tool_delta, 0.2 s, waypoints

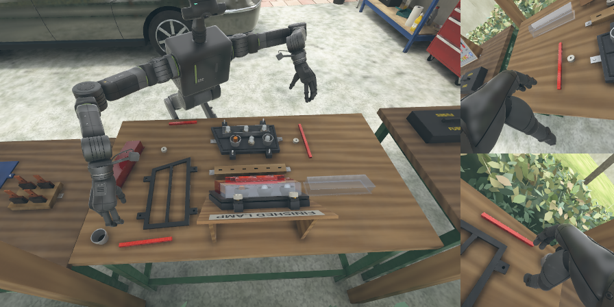R -363 684 319, 1 100 0, 8 0 -100, 58, tips 15 11 124, 24 83 125, 7 83 125, -10 41 66, -21 39 59. L 325 646 896, 0 100 0, -53 0 85, 96, tips 15 12 123, 21 -106 124, 4 -106 125, -13 -107 122, -28 -104 102. Base. Camera 783, 0 77 63, 100 1 0

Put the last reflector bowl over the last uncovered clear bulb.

R448532515499499503501t500500500i500500500m500500500r500500500l501500499 L500500500500500500500 B500500500
